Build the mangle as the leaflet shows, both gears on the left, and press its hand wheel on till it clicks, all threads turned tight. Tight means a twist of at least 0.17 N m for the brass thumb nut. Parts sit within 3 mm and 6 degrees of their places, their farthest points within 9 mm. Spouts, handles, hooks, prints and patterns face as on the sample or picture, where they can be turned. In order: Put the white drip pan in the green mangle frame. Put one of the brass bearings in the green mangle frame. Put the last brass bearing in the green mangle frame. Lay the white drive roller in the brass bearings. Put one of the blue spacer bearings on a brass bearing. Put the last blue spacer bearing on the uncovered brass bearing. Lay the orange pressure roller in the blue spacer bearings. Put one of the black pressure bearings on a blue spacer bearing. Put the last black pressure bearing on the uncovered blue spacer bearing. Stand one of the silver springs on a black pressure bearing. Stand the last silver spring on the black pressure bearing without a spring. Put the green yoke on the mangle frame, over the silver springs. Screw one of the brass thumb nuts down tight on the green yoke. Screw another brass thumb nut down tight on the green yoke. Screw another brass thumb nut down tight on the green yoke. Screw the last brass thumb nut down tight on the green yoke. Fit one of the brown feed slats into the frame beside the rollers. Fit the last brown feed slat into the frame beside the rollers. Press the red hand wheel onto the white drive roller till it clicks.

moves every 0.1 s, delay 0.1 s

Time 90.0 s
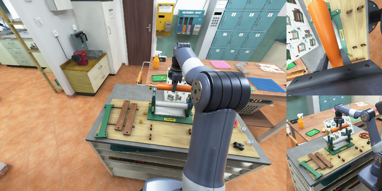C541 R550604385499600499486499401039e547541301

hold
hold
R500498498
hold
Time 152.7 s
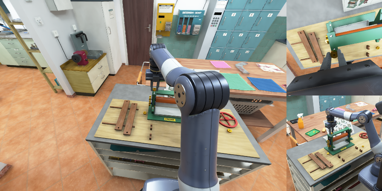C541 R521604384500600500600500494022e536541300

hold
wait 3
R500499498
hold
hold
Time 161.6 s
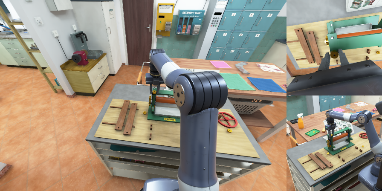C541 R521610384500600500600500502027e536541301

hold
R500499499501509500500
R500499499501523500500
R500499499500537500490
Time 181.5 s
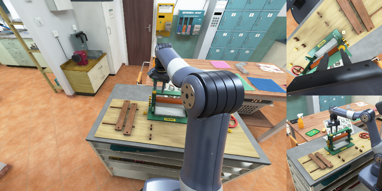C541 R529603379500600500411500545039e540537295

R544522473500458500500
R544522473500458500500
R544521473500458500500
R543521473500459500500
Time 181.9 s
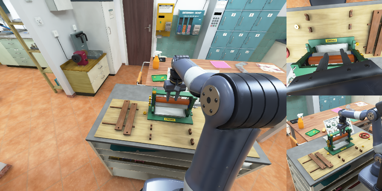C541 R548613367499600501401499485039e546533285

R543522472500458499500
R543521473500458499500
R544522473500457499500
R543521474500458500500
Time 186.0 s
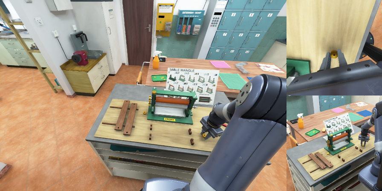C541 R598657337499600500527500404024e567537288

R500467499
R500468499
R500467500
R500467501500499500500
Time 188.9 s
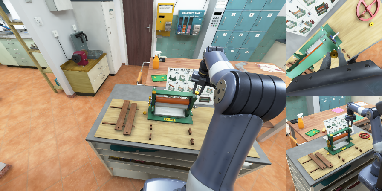C541 R583604375500600500585500448024e558538295

R500508500
R500508499
R500508499
R500507499500502500500
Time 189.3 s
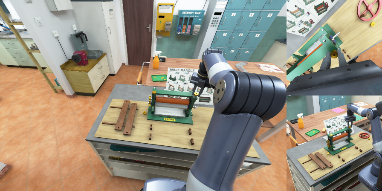C541 R583607375500600500585500448024e558538295

R500504499500513500500
R500501499500527500500
R500500499500540500500
R500500499500550500500
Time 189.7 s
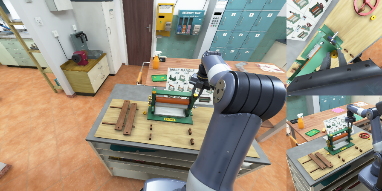C541 R583609375500600500573500432024e558539296

R500500499500554500500
R500500499500556500500
R500500499500555500500
R500500499500555500500
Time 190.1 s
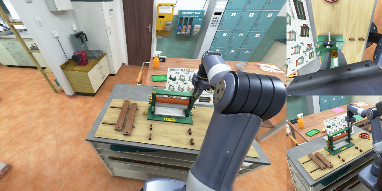C541 R583609375500600500503500400024e558539295

R500500499500555500500
R500500499500555500500
R500500499500555500500
R500500499500556500500
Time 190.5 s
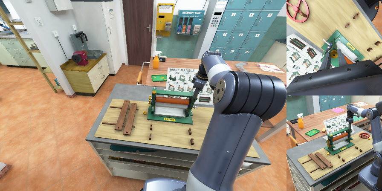C541 R583609375500600501429500430024e558538295

R500500499500556500500
R500500499500555500500
R500500499499556500500
R500500499499556500500
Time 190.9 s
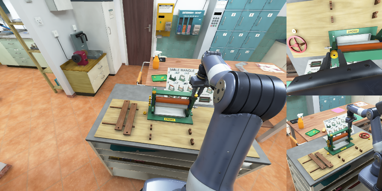C541 R583610375500600501400500505024e558538295

R500500499500555500500
R500500499500555500500
R500500499500556500500
R500500499500556500500
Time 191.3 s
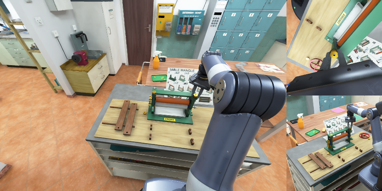C541 R583610375500600500436500577024e558539295

R500500499500555500500
R500500499500555500500
R500500499500555500500
R500500499500555500500
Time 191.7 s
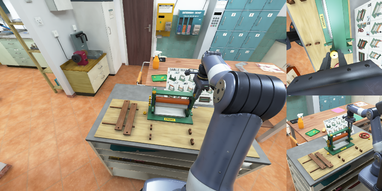C541 R583610375500600501515500599024e558539295

R500500499500555500500
R500500499500555500500
R500500499499556500500
R500500499499555500500
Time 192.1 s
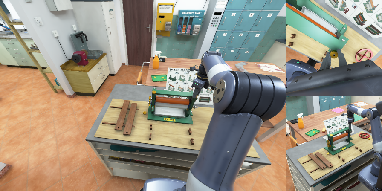C541 R583610375500600501582500557024e558538295

R500500499500545500500
R500500499500534500500
R500500499500519500500
R500500499500507500500
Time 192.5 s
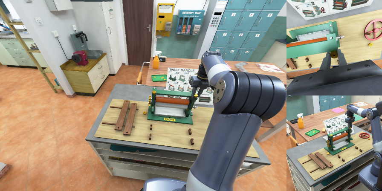C541 R583610375500600500600500492024e558539295

hold
hold
R500500499500499500510
R500500499500499500507
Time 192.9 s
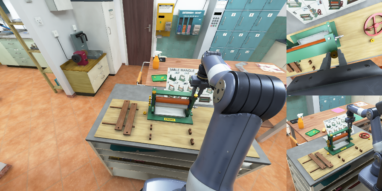C541 R583610375500600500599500485024e558539295

hold
hold
R501499499500498500500
R501499499500485500500
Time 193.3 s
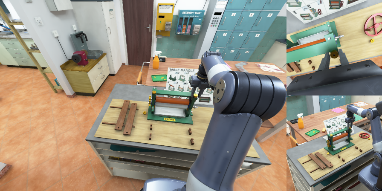C541 R583610375500600500599500486031e558539295

R500500499500470500500
R500500499500457500500
R500499499500448500500
R500499499500445500500
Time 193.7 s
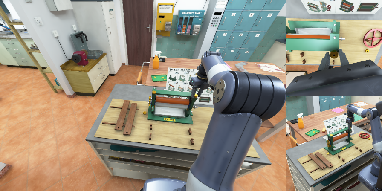C541 R583610375500600500597500526031e558539295

R500499499500444500500
R500500499500446500500
R500499500500446501500
R500499500500445501500
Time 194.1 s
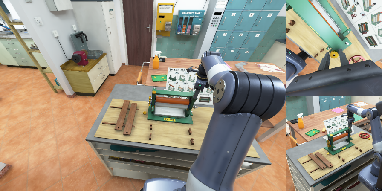C541 R583610375500600500546500589031e558539295

R501500499500445500500
R500500498500445500500
R500499499500444500500
R500499499500444500500
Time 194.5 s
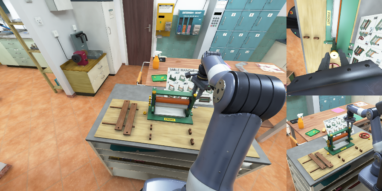C541 R583610375500600500466500594031e558539295

R500499499500445500500
R500499499500444500500
R500500499500445500500
R500500499500445500500
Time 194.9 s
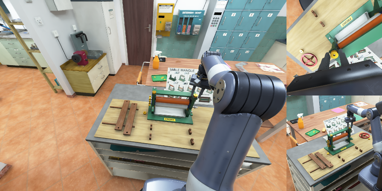C541 R583610375500600500407500538031e558539295

R500499499500445500500
R500499499500445500500
R501499499500444500500
R501500499500444500500
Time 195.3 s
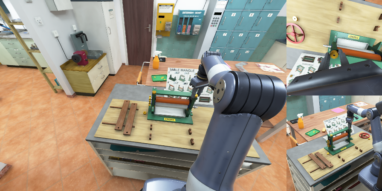C541 R583610375500600501410500457031e558538295

R500500499500445500500
R500500499500445500500
R500499499500444500500
R500499499500444500500
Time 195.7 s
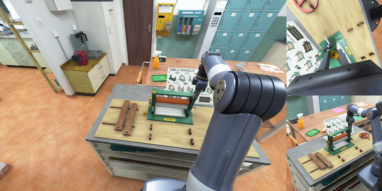C541 R583610375500600501470500404031e558538295

R500499499500445500500
R500499499500446500500
R500500499500447500500
R500500500500452500500
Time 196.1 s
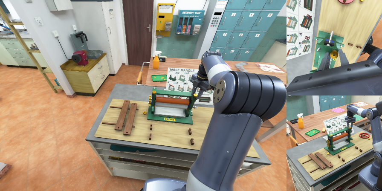C541 R583610375500600500550500414031e558539295

R500500500500461500500
R500499499500477500500
hold
hold
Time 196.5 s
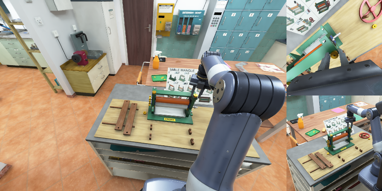C541 R583610375500600500589500454031e558539296

R501499499500501500487
hold
R500500499
hold
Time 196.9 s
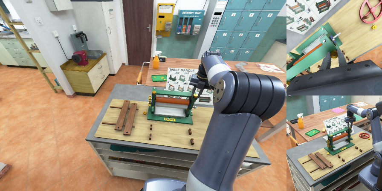C541 R583610375500600500589500454023e558539296

R500500499500502500500
R500500499500515500493
R500500499500530500504
R500500499500543500500
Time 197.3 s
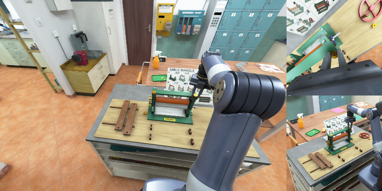C541 R583610375500600500584500446022e558539296

R500500499500551500500
R500500499500554500500
R500500499500555500500
R500500499500555499500
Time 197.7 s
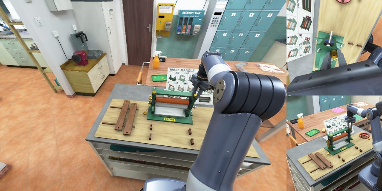C541 R583610375500600500528500404022e558539296

R500500499500555499500
R500500499500556500500
R500500499500556500500
R500500499500555500500
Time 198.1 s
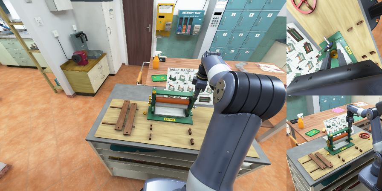C541 R583610375500600500448500415022e558539295

R500500499500556500500
R500500499500555500500
R500500499500556500500
R500500499500555500500
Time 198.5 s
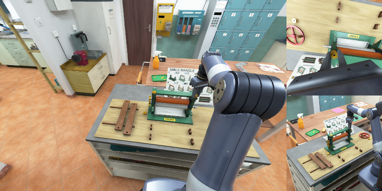C541 R583610375500600500402500481022e558539295

R500500499500555500500
R500500499500556500500
R500500499500555500500
R500500499500556500500
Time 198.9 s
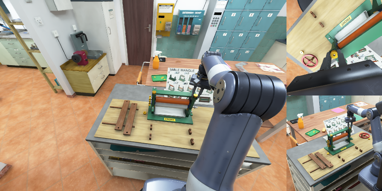C541 R583610375500600501420499559022e558539295

R500500499499556500500
R500500499499555500500
R500500499500555500500
R500500499500556499500
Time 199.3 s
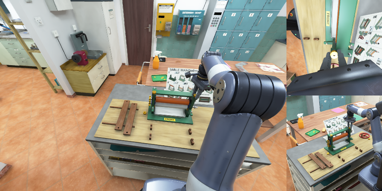C541 R583610375500600500489500599022e558539295

R500500499500554500500
R500500499500556500500
R500500499500555500500
R500500499500555500500
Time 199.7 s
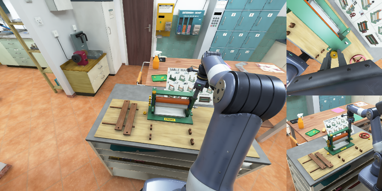C541 R583610375500600500567500574022e558539295

R500500499500554500500
R500500499500548500500
R500500499500539500500
R500500499500523500500
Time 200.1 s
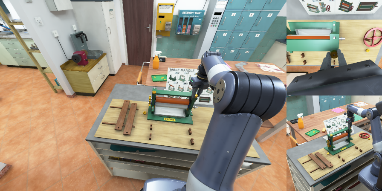C541 R583610375500600500600500507022e558539295

hold
hold
hold
R500500499500500500510
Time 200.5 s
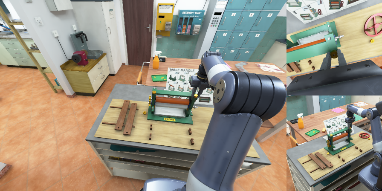C541 R583610375500600500599500486022e558539295

R500500499500500500508
hold
hold
R501499499500492500500
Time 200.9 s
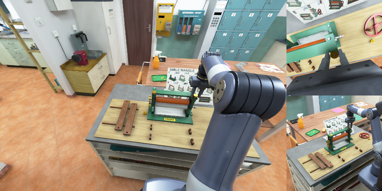C541 R583610375500600500599500486030e558539295

R501499499500477500500
R500499499500463500500
R500499499500452500500
R500499499500446500500
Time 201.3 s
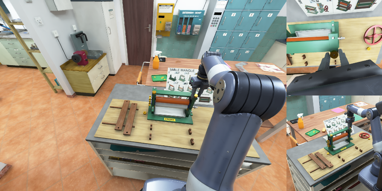C541 R583610375500600500598500517030e558539295

R500499499500445500500
R500500499500446500500
R500500499500444500500
R500499499500444500500
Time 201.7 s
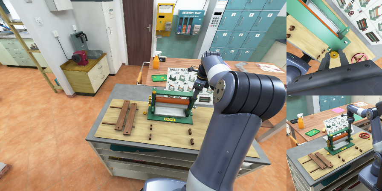C541 R583610375500600500555500583030e558539295

R500499499500445501500
R500500499500446501500
R501500499500444500500
R500499499500444500500
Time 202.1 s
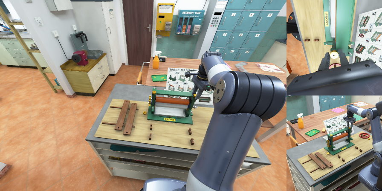C541 R583610375500600500476500597030e558539295

R500499499500444500500
R500499500500445500500
R500499499500444500500
R500500499500445500500
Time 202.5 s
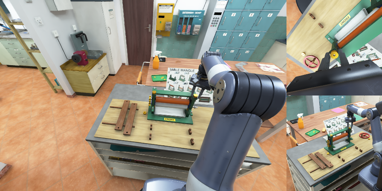C541 R583610375500600500412500547030e558539295

R500500499500444500500
R500500499500444500500
R500499499500445500500
R501499499500445500500
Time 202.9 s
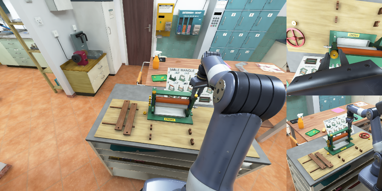C541 R583610375500600500406500466030e558539295

R501499499500445500500
R500500499500445500500
R500499499500445500500
R500499499500445500500
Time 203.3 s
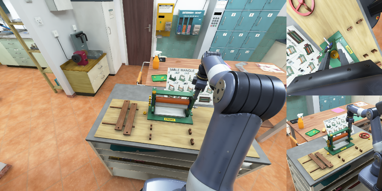C541 R583610375500600500461500408030e558539295

R500499499500444500500
R500500499500445500500
R500500499500444500500
R500499499500449500500
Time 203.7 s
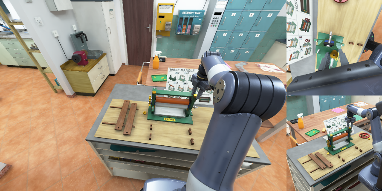C541 R583610375500600500542500409030e558539295

R500499499500457500500
R500499499500470500500
R500500499500487500500
hold
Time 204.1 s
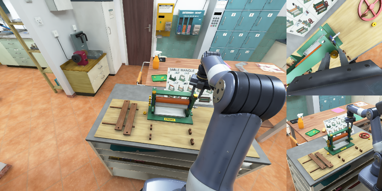C541 R583610375500600500588500452030e558539295

hold
R501499499500500501488
hold
hold
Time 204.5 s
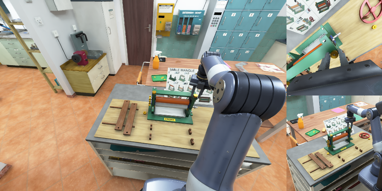C541 R583610375500600500589500454025e558539296

hold
R500499499500509500500
R500499499500523499490
R500499499500537499500
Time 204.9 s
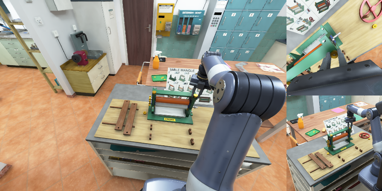C541 R583610375499600500586500450024e558539296

R500499499500548499500
R501499499500553499500
R501499499500555499500
R501499499500555499500
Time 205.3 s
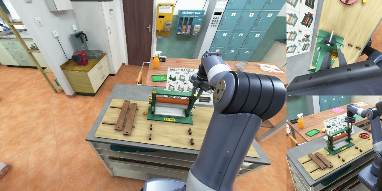C541 R583610375499600500538501407024e558539295

R501499499500555499500
R501499499500556500500
R501499499500556500500
R501499499500555500500
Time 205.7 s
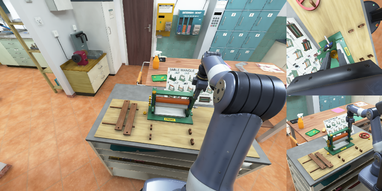C541 R583610375500600501456500410024e558539295

R500499499500555500500
R500499499500555500500
R500499499500555500500
R500499499500556500500
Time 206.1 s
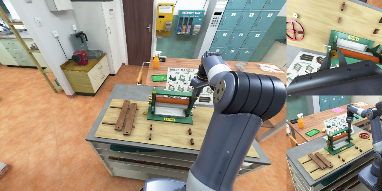C541 R583610375500600501405500470024e558539295

R500499499500555500500
R500499499500555500500
R500499499500556500500
R500499499500555500500
